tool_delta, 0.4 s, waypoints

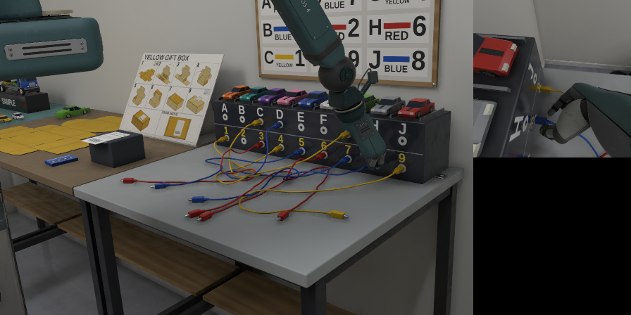R 280 358 1127, 12 71 69, 38 61 -70, 11, tips 14 28 124, 15 66 125, 6 43 66. Base. Camera 407, -2 28 96, 100 7 0

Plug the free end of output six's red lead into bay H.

R408504388493512458501t500499500i500499500m500500506 B500500500
